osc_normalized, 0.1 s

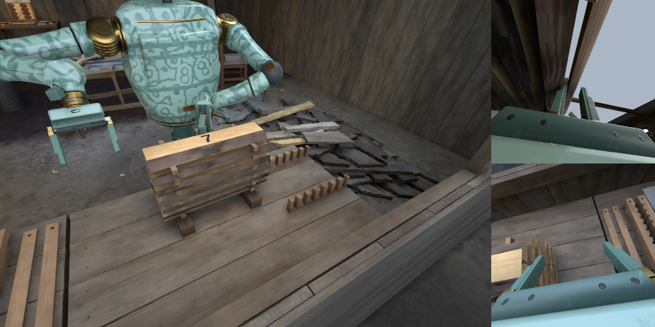R 458 -380 306, 65 -3 -76, -5 -100 0, 110. L 418 -58 264, 88 -48 -1, 1 0 100, 25. Base. Camera 1082 -316 671, -66 44 -61, 53 85 3

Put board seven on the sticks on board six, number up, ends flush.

[0.000, 0.000, 0.000, 0.000, 0.000, 0.000, -1.00, -0.041, 0.008, 0.017, -0.001, -0.001, -0.092, 0.55, 0.000, 0.000, 0.000]
